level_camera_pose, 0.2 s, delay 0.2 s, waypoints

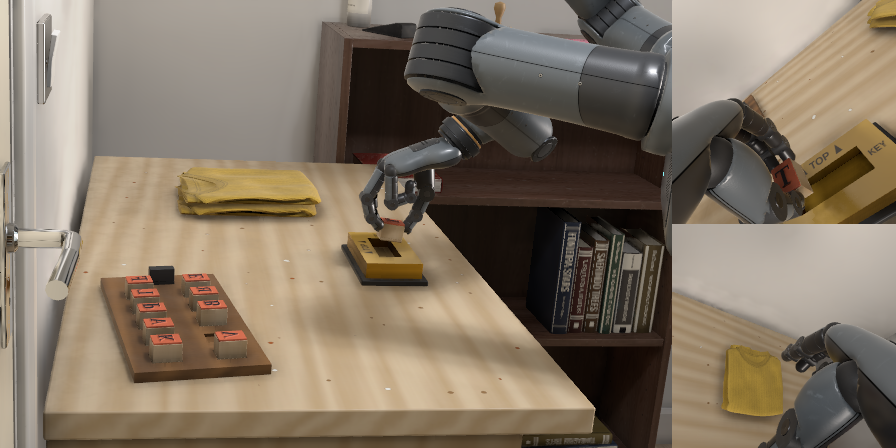R 110 102 1751, 0 100 0, -97 0 25, 96, tips 17 -13 122, 29 106 123, 6 107 125, -18 107 121. L 110 422 1525, -14 99 -2, 98 14 15, 27, tips 16 -26 123, 26 -69 125, 6 -69 124, -14 -43 56. Camera 500, 2 27 96, 100 -7 0
R527526688500600500403500525096t500500500i500500500m500500500r500500500 L527606631486599498598514515027t500500500i500500500m500500500r500500500

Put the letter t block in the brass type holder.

R527525688500600500403500524096 L527609631486599498598514515013t500488497i499506499m500506499
